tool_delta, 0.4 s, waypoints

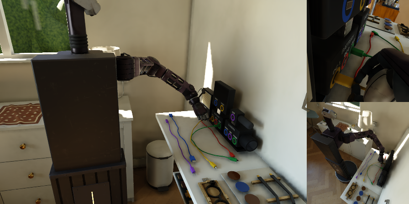R 312 555 1052, 46 89 0, 12 -6 -99, 0, tips 15 30 90, 16 45 92, 6 37 54, -8 36 48, -18 34 44. Base. Camera 592, 0 39 92, 100 -1 0

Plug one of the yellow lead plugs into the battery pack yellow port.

R498500496t500500499i500501499m499499505r500499504l500499504 B500500500
